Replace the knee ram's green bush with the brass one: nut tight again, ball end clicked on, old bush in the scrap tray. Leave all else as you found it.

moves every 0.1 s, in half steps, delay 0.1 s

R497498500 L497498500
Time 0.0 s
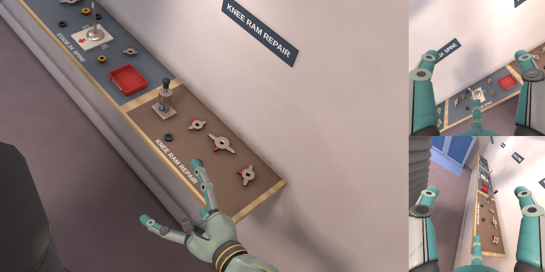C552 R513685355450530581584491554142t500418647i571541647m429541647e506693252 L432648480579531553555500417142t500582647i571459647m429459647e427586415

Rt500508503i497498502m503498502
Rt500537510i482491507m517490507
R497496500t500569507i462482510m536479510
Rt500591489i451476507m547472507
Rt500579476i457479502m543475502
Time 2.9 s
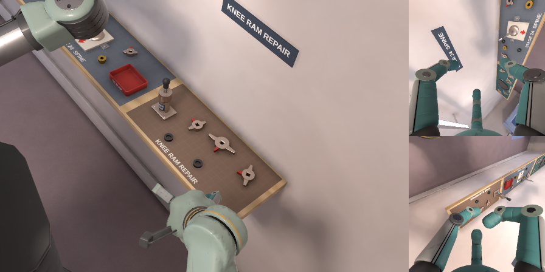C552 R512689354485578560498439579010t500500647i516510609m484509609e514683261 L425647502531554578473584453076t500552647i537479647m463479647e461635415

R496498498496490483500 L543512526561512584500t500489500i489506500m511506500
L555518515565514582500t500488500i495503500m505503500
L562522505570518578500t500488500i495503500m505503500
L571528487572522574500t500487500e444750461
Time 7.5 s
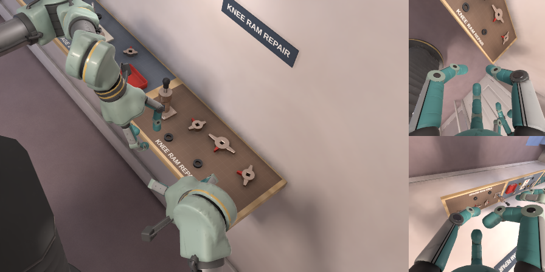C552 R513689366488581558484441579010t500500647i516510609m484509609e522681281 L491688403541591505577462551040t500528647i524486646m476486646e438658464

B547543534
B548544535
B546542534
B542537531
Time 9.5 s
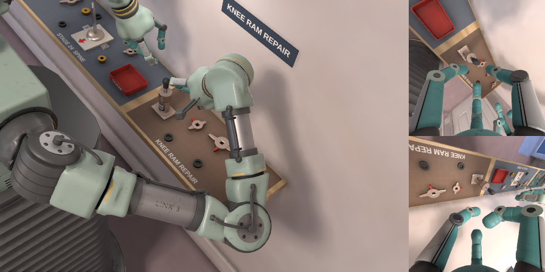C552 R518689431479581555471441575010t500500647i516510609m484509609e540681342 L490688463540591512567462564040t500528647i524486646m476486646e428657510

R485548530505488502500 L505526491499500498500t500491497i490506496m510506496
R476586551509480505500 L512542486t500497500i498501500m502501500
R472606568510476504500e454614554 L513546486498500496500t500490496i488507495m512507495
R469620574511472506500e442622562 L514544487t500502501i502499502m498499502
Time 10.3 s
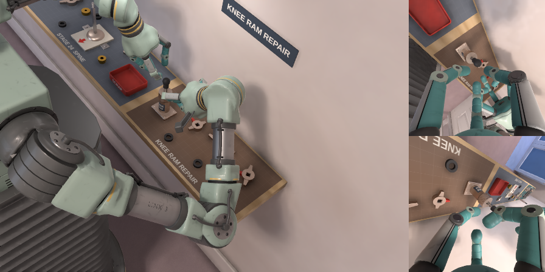C552 R510720449462574555458433562010t500500647i516510609m484509609e524712356 L494700460541591511567462564033t500525646i521488646m479488647e431669507

R476568530e456548525
R486542517
hold
hold
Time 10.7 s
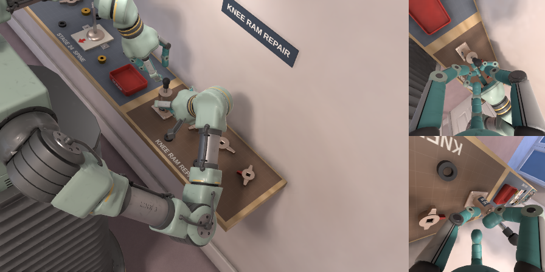C552 R506732454462574555458433561010t500500647i516510609m484509609e519718359 L494699460541590510567462564034t500525646i522488647m478487647e431669507

hold
hold
hold
R498496501
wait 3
R498498501
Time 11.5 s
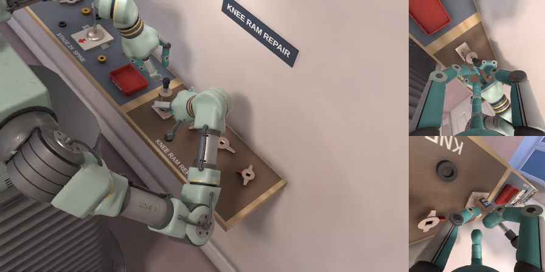C552 R506732454462574555458433561010t500500647i516510609m484509609e519718359 L494700460541590510567462564034t500525646i522488647m478487647e431669507

R498506505
R496518510
R494528511
R495534509
R497534503
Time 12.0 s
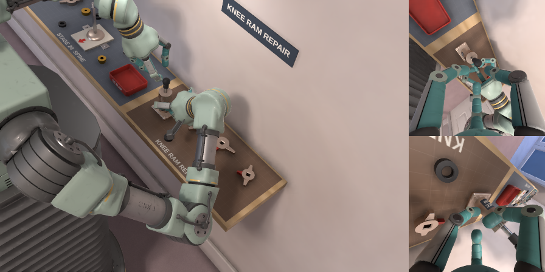C552 R506735456462574555458433561010t500500647i516510609m484509609e516720360 L494700460541590510567462564034t500525646i522488647m478487647e431669507

R497532499
R498528496
R498526496
R497522499
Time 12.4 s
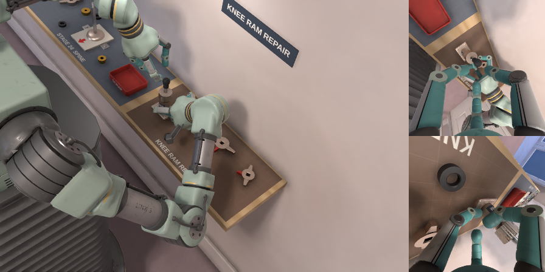C552 R506740456462574556458433561014t500506643i516510609m484509609e514723359 L494699460541590510567462564034t500525646i522488647m478487647e431669507

Rt500493505
Rt500492506
Rt500490507
Rt500486509
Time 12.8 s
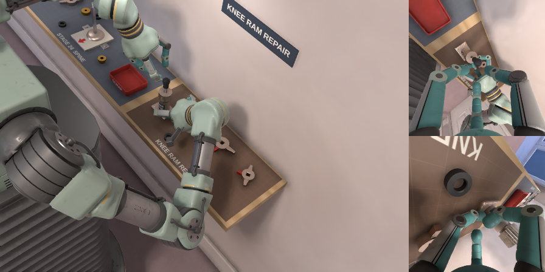C552 R506742455462574556458433561017t500511640i516510609m484509609e514723359 L494699460541590510567462564034t500525646i522488647m478487647e431669507

R494510502t500483510 L499500503499500503500
R494512502t500482510 L507506506495500515500
R496518502t500480511 L517516510492502532500
R496522500t500478512 L531526513488502553500e548480469
R496526500t500477512 L539536514484502564500
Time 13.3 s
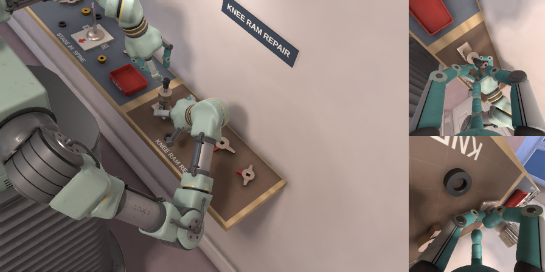C552 R506742456462574556458432561016t500511640i516510609m484509609e514723359 L495701461531595508571472565034t500525646i522488647m478487647e434667505

R496528500t500475513 L533542512486500554500
R496532500t500472514 L522544510491500534500t500496500i496502500m504502500
R496534500t500470515 L508544508t500489500i490506500m510506500
R496534500t500468516 L500542504498500505500t500491500i492505500m508505500
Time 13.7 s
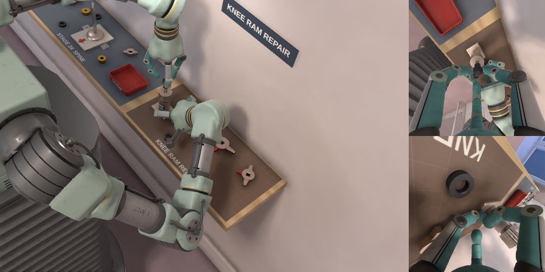C552 R506742455462573557459432560018t500513638i516510609m484509609e513724358 L500709462501600500575499566031t500523646i520488647m480488647e442667499

Rt500465517 L499530503t500495498i492505496m508505496
Rt500463518 L499516503500500500500t500489494i485509491m515509491
Rt500460518 Lt500482489i478513484m522513484
Rt500458519 Lt500482490
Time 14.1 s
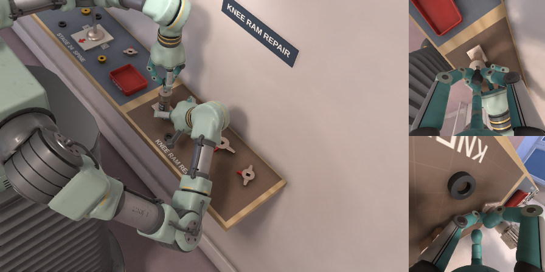C552 R506743455462573557459431560019t500514637i516510609m484509609e513724358 L500714462500600500576500565012t500515645i512494644m488494644e442670498

Rt500456519
Rt500454519 Lt500484491m519511487
Rt500453519
hold
hold
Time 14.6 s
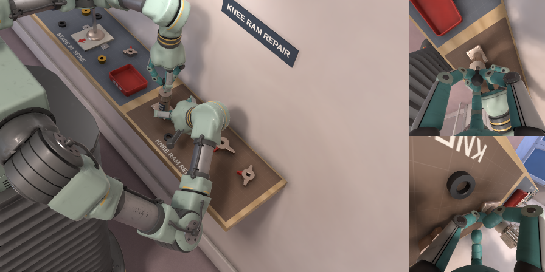C552 R506742455462572557459431559018t500513638i516510609m484509609e513724358 L500714462500600500576500565010t500514644i511494644m489493644e442670499

hold
hold
hold
L502498504
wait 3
L499476503
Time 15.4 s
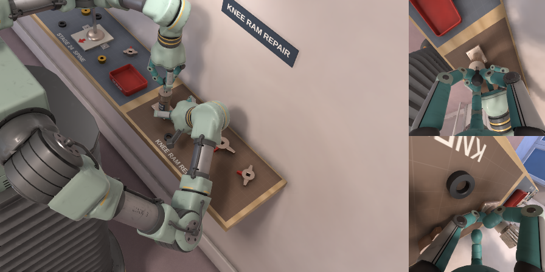C552 R506742455462572557459431559018t500513638i516510609m484509609e513724358 L500714462500600500576500565010t500514644i511494644m489493644e442670498

L499454503m518512487
L500440504
L501442502
Rt500454519 L501450502
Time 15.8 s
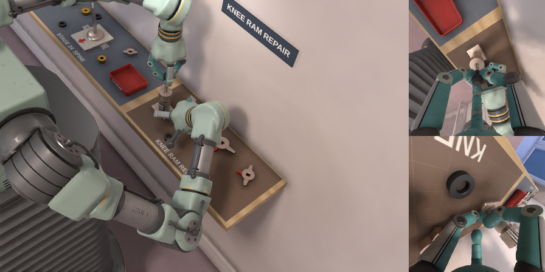C552 R506742455462572557459431559018t500513638i516510609m484509609e513724358 L500707463500600500576500565010t500514644i511494644m489494644e442663499

L501458502e504474498
Rt500453519 L499466503e502480499
Rt500453518 L499462503
Rt500452518 L497476503
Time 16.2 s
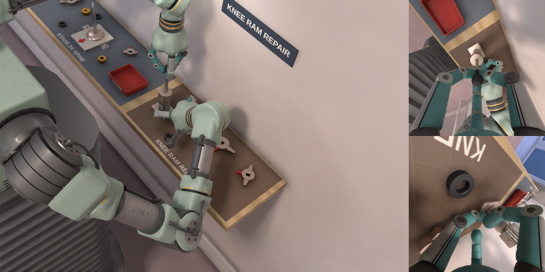C552 R506742455462572558459431559017t500512640i516510609m484509609e513724358 L500700463500600500576500565010t500514644i511494644m489494644e443658499

Rt500452518 Li482512487m518512487
hold
Rt500451517 L501500502
Rt500450517
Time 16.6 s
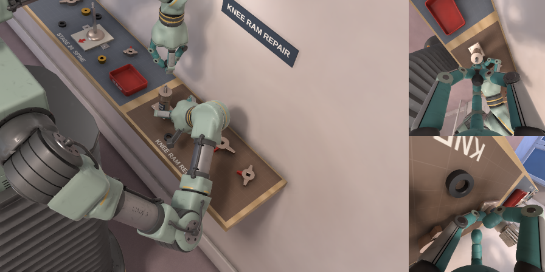C552 R506742455462572558459431559017t500512640i516510609m484509609e513724358 L500698463500600500576500565010t500514644i511495644m489494644e443657499

hold
Rt500451517
L498500510500494496500
L493502525501480487500
L488512544501460478500
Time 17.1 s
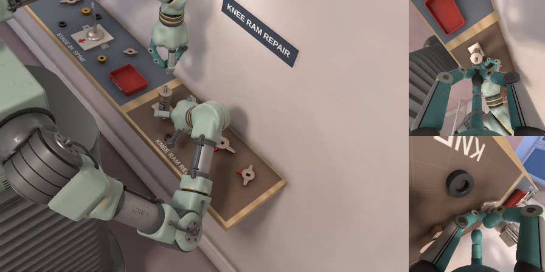C552 R506742455462572558459431559017t500512640i516510609m484509609e513724358 L500698465504600501571496570010t500514644i511495644m489494644e441657500

L484532564502442469500
L485562572501432478500
L488592568497432497500t500483491m517513488e457566522
L494614557490438517500e485566500
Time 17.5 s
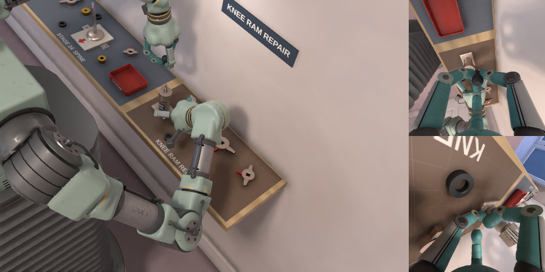C552 R506742455462572558459431559017t500512640i516510609m484509609e513724358 L498707475515599505542490590010t500514644i511495644m489494644e431666507

L497624549487442525500e499568487
L498618540490454522500
L497604528495470513500
L495586515
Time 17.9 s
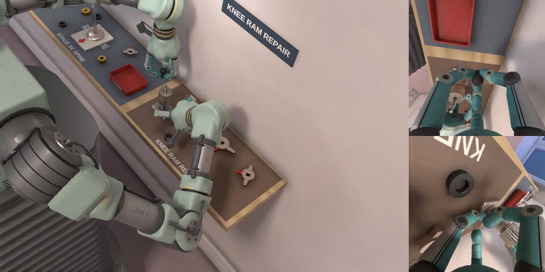C552 R506742455462572558459431559017t500512640i516510609m484509609e513724358 L497728482501600500514500599010t500514644i511495644m489494644e431677505

L497570508
L499554503500500500500
L501540502
L500526500t500491496i491506495m509507495
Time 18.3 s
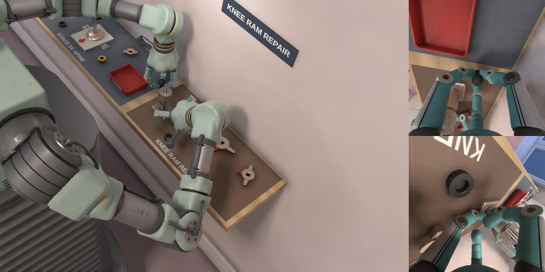C552 R506742455462572558459431559017t500512640i516510609m484509609e513724358 L497739483500600500513500599010t500514644i511495644m489494644e430685503

Lt500501500i499500500m501500500
Rt500452517 L500504500500502500500t500501500i501499500m499499500
Lt500502500i502499500m498499500
L499502503t500503500i503499500m497499500
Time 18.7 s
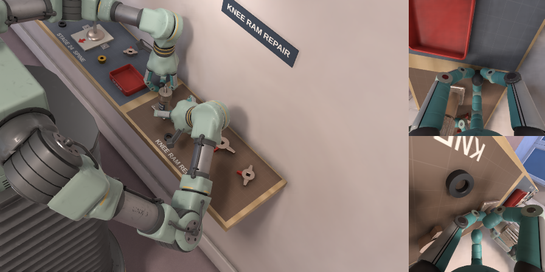C552 R506742455462572558459431559017t500512640i516510609m484509609e513724358 L497741483500600500514500599015t500517645i513493644m487493645e430686503

hold
Lt500502500i503498500m497498500
Lt500503501i504497501m496497501
Lt500503501i504497501m496497501
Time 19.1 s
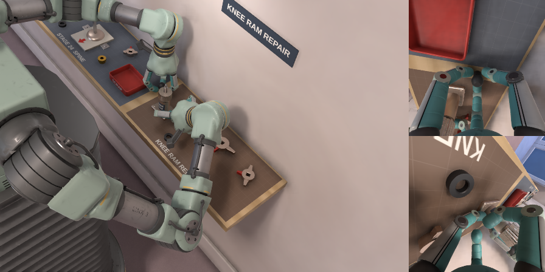C552 R506742455462572558459431559017t500512640i516510609m484509609e513724358 L497741483500600500514500599023t500520645i517491645m483491645e430686503

Lt500503501i504497501
L501486502t500503501i503498501m498498501
L501462502
L499434498503508497500t500510501i508495501m492495501
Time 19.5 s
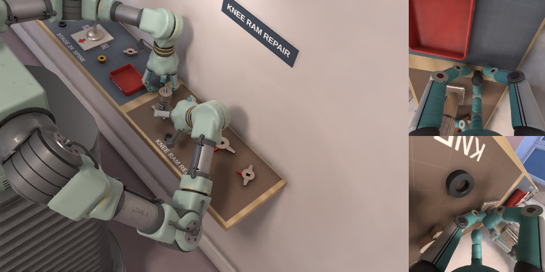C552 R506742455462572558459431559017t500512640i516510609m484509609e513724358 L497739483500600500514500599029t500523646i520489646m481489646e430684503

L496416491507520491500m492495501
L493400479515544479500t500507500m493496500e486458523
L490386465526572465500i503498500e476468525
L487388453534598462500e474482522
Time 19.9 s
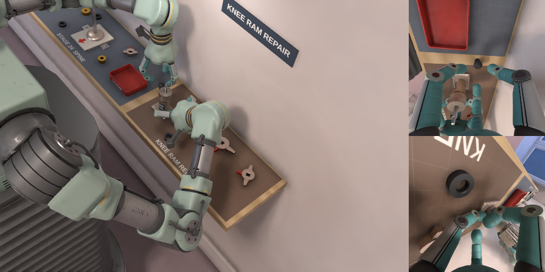C552 R506742455462572558459431559017t500512640i516510609m484509609e513724358 L496722480512599507535489593046t500532647i527485647m473484646e428677507

L484406448538612466500e481496512
L485436445540620481500e496510500
L487466445543622493500e505522491
L488486446544620501500e513530484
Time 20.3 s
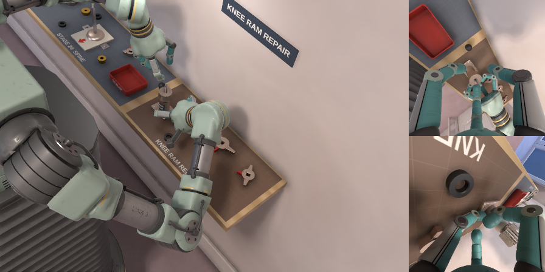C552 R506742455462572558459431559017t500512640i516510609m484509609e513724358 L494708470535593513582463543047t500532647i527484646m473484646e426677508

L489498448543614504500e514534481
L490500456536596504500e512532482
L492502466528574503500e509526485
L496502480519548503500e508518488
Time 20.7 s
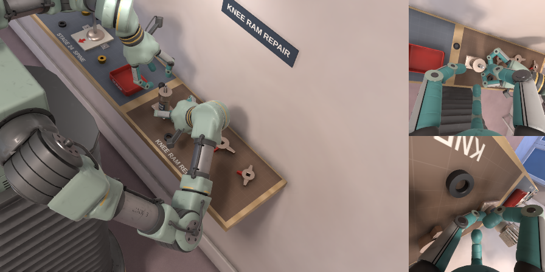C552 R506742455462572558459431559017t500512640i516510609m484509609e513724358 L493708461541591511589462475047t500532647i527484646m473484646e428682505

Rt500453517
L499500498
hold
hold
L506504504500514511500
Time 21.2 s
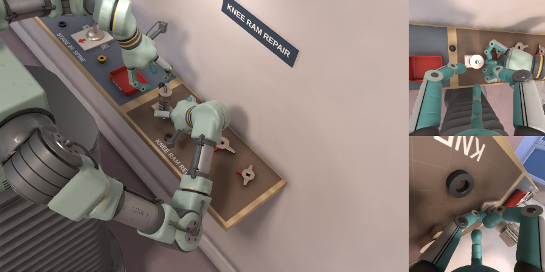C552 R506742455462572558459431559017t500512640i516510609m484509609e513724358 L493708460541590511588464468047t500532647i527484646m473484646e429683505

L515512505501532523500
L527520508501554539500
L534526507501568549500
L534528509501572554500e559482460
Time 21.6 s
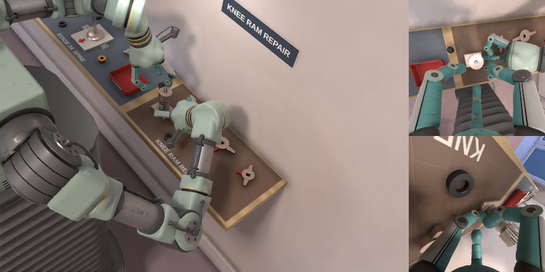C552 R506742455462572558459431559017t500512640i516510609m484509609e513724358 L496712461524597503582481445047t500532647i527484646m473484646e434682502

L531530506501566549500e561484454
L521536504501546534500
L512544503502526519500t500496500i497502500m503502500
L503548503t500495500i496502500m508505500
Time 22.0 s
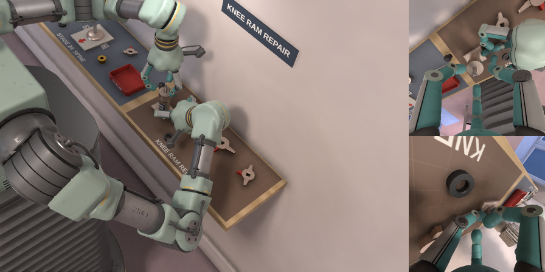C552 R506742455462572558459431559017t500512640i516510609m484509609e513724358 L500719461500600500562500422044t500530647i526485646m474485646e442681495

Rt500454517 L500548504t500495500i496502500m505503500
L499532503t500495500i496502500m504502500
L498518501t500495500i500501500m503502500
L500504500t500498499i496503499m503502499
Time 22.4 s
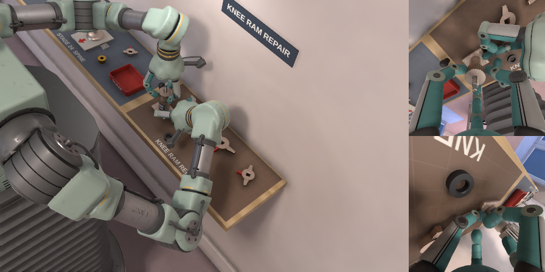C552 R506742455462572558459431559017t500512640i516510609m484509609e513724358 L500724462500600500562500421036t500524647i525485647m479488647e441687493

Lt500493497i488507495m511506495
Lt500489494i481511491m516510491
Lt500487494i480512490m518511490
Lt500487494i478513489m520511489
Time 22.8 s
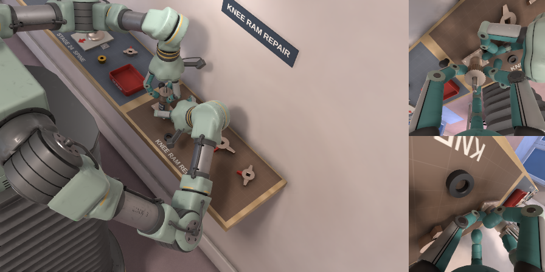C552 R506742455462572558459431559017t500512640i516510609m484509609e513724358 L500725462500600500562500421032t500522645i524486646m481489645e441687493

Lt500485493i476514487m522512488
hold
Rt500455516 L501498502500494500500
L502498504500454500500m521512488
L502498506500408500500e499474513
L502498506499372498500
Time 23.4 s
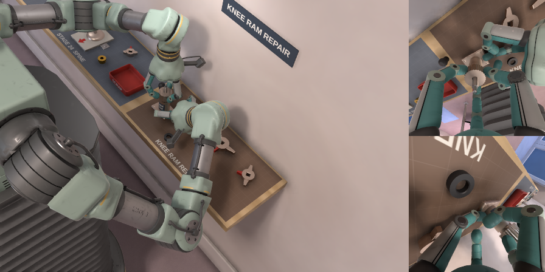C552 R506742455462572557459431559017t500512639i516510609m484509609e513724358 L500725462500600500578500437031t500522645i523486646m481489645e441685494

Rt500454518 L501498506499362498500t500487494i479512490m519510490
L500498504500360500500t500485493i477513488m522511488e499458518
L500498504498360501500
Rt500455518 L498498505498358501500
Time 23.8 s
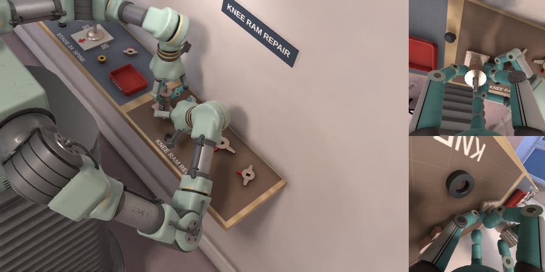C552 R506742455462572558459431559018t500512639i516510609m484509609e513724358 L501725462500600500599500516031t500522645i523487646m481490645e441678497

Rt500454518 L497498503500358500500m521511488
L497498503500358500500e500458511
Rt500453518 L496498502500360500500
L496498502498360501500
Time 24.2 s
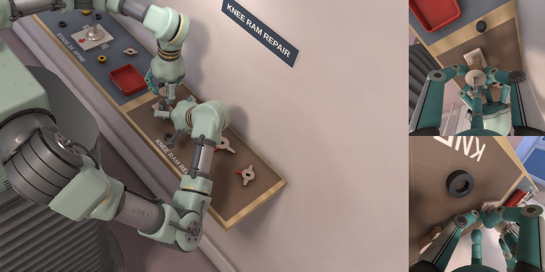C552 R506742455462572558459431559017t500512639i516510609m484509609e513724358 L501725462501600500552499585031t500523645i523487646m481490645e441670499

Rt500453518 L496498500498360501500
Rt500452518 L496498500498358501500e503458503
L495498498498358501500
L497498497498360501500
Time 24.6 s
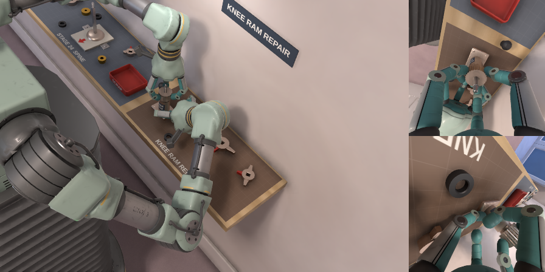C552 R506742455462572558459431559017t500511640i516510609m484509609e513724358 L501725463500600501470499595031t500523645i523487646m480491645e441662500

Rt500452517 L497498497498360501500
L497498497497360499500m523509488
L498498496497364499500
L498498496497390499500
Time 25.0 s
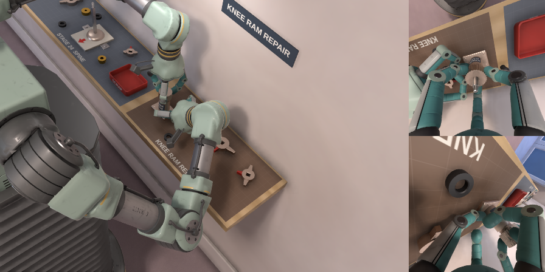C552 R506742455462572557459431559017t500511640i516510609m484509609e513724358 L500724463501600501409500541031t500523645i523487646m480490645e442654500

L500498496498422501500e503484497
L498498496498444501500
L500498496498452501500
L500498496497454499500i478514488
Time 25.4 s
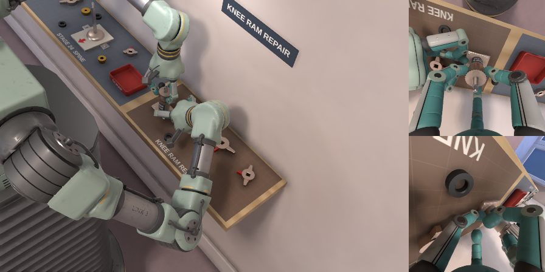C552 R506742455462572557459431559017t500511640i516510609m484509609e513723358 L500724463500600500400500495031t500523645i523487646m480490645e442651499

L500498496497448499500
L500498496497422499500
L500498496498392501500
L500498496500370500500
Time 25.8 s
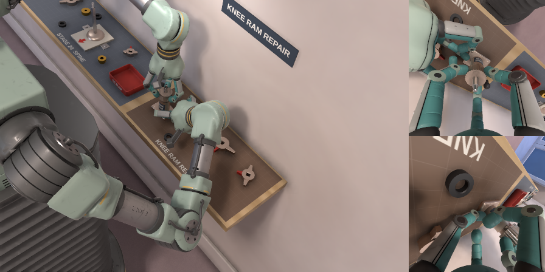C552 R506742455462572557459431559017t500511640i516510609m484509609e513723358 L500724463500600500410500456031t500523645i523487646m481490645e443647499

L501498497500362500500t500488495i483510492m517507492
L501498497499360498500t500496499i494504498m506503498
L502498499497376499500t500501500i501500500m499500500
L502500499497454499500t500502500i502499500m498499500
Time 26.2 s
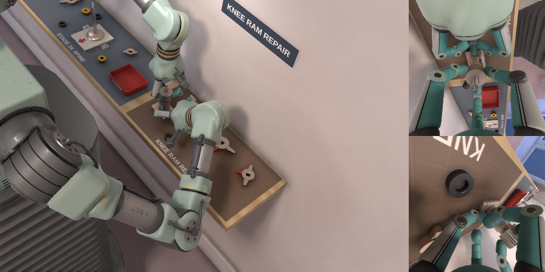C552 R506742455462572558459431559017t500511640i516510609m484509609e513723358 L500724462500600500471500404034t500524646i524487646m479490646e444638496

L503500501500544500500t500503500i503498500m498498500
L502500499500612500500t500504500i504498500m498499500
L501500502500636500500t500507500i504497500m494495500
L499500503500640500500m494494500
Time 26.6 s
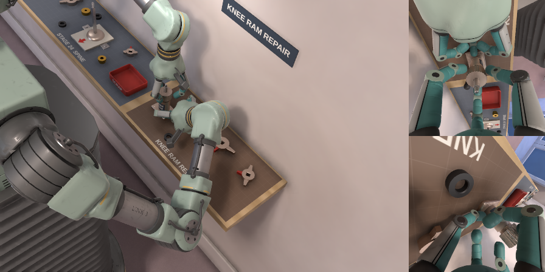C552 R506742455462572558459431559017t500511640i516510609m484509609e513723358 L500724462500600500433500425043t500529646i527485646m474487646e444642497

L499500503500640500500t500504501
L498500501500640500500t500502501m498498500
L499500503500640500500
L499500503500640500500t500501500e491554510
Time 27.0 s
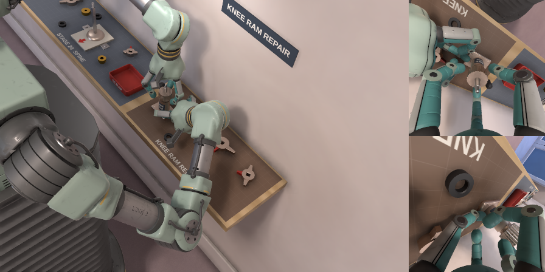C552 R506742455462572558459431559017t500511640i516510609m484509609e513723358 L500724462500600500400500501052t500533647i529484646m470483646e442650499

L500500500500640500500
L500500500500640500500
L501498502500640500500
L499500503500642500500
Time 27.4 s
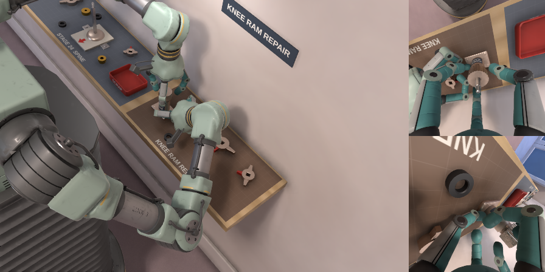C552 R506742455462572558459431559017t500511640i516510609m484509609e513724358 L500724462500600500435500576052t500534647i529484646m470483646e442659500

L499500503500642500500
L499500503500640500500
L499500503500640500500e498550494
L499500503500640500500
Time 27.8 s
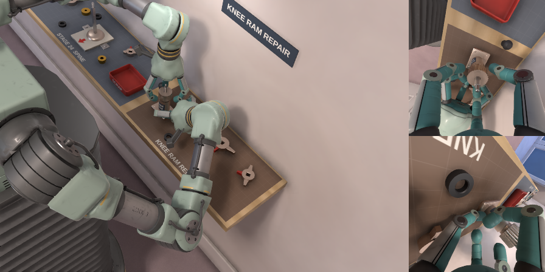C552 R506742455462572558459431559017t500511640i516510609m484509609e513724358 L500724462500600500525500597052t500534647i529484646m470483646e441666500

L500500500499640498500
L501500502499640498500
L500500500500640500500
L499500503502640499500e501544487
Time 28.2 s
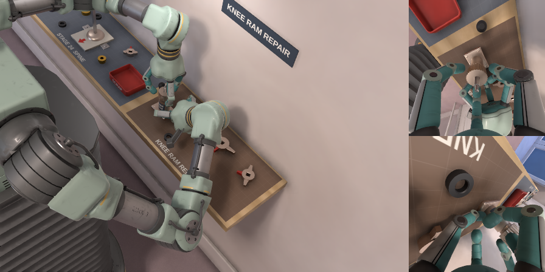C552 R506742455462572558459431559017t500511640i516510609m484509609e513724358 L500724462500600499584500555052t500534647i529484646m470483646e441674498

L498500501502640499500
L498500501500642500500
L500498500500642500500t500496500i497502500m503502500e502546480
L501500502500640500500t500488500i490506500m510506500
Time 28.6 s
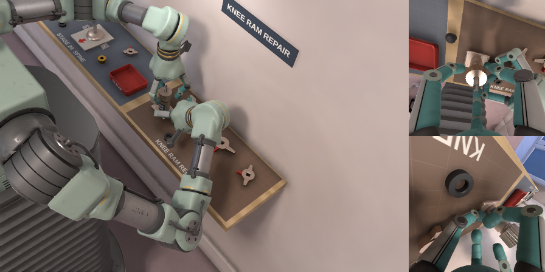C552 R506742455462572558459431559017t500511640i516510609m484509609e513724358 L500724462500600500596500472051t500533647i529484646m470483646e441681496

L501500502500632500500
L499500503500592500500t500498499i497501499m503501499
L498498501500548500500t500495497i491505496m508505496
Lt500488494i483511491m516508492
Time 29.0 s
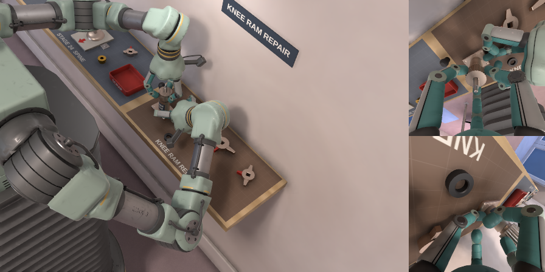C552 R506742455462572558459431559017t500511640i516510609m484509609e513724358 L500724462500600500563500422036t500525646i523486646m478487646e441687493

Lt500485494i480512490m518510491
L501498502t500490496i485510492m513507494
L501498502500492500500
L501498502500452500500
